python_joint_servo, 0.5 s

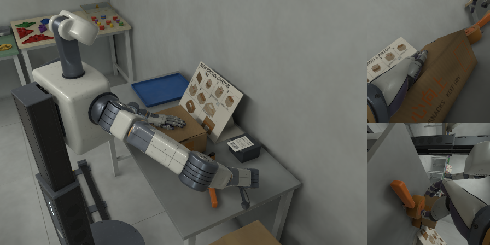R joints 50 82 -88 81 -31 77 -8, 374 -411 108, 45 59 -66, -80 60 0, 46, tips 15 16 125, 24 77 125, 7 77 125, -10 41 66, -22 39 59. L joints 8 24 -38 106 40 -34 -15, 474 -3 67, 26 -37 -89, -59 67 -45, 28, tips 52 -105 74, 27 -143 97, 4 -154 102, -18 -145 97, -40 -123 85. Torso joints 744. Base. Camera -411 -1052 1154, 56 58 -59, 73 -69 0
right.servo_j([0.876, 1.429, -1.528, 1.421, -0.539, 1.348, -0.145])
right.gripper.move(0.046)
right.move_thumb(0.015, 0.016, 0.125)
right.move_index(0.024, 0.077, 0.125)
right.move_middle(0.007, 0.077, 0.125)
right.move_ring(-0.010, 0.041, 0.066)
right.move_little(-0.022, 0.039, 0.059)
left.servo_j([0.136, 0.420, -0.663, 1.850, 0.703, -0.598, -0.270])
left.gripper.move(0.028)
left.move_thumb(0.052, -0.105, 0.074)
left.move_index(0.027, -0.143, 0.097)
left.move_middle(0.004, -0.154, 0.102)
left.move_ring(-0.018, -0.145, 0.097)
left.move_little(-0.040, -0.123, 0.085)
torso.move(0.744)
base.move(0.000, 0.000, 0.000)

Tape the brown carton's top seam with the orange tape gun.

right.servo_j([0.796, 1.350, -1.546, 1.312, -0.494, 1.304, -0.229])
right.move_thumb(0.015, 0.016, 0.124)
right.move_little(-0.021, 0.039, 0.059)
left.servo_j([0.148, 0.413, -0.672, 1.822, 0.701, -0.642, -0.261])
left.gripper.move(0.026)
left.move_thumb(0.054, -0.103, 0.075)
left.move_index(0.027, -0.142, 0.098)
left.move_middle(0.004, -0.147, 0.109)
left.move_ring(-0.017, -0.133, 0.109)
left.move_little(-0.040, -0.119, 0.088)
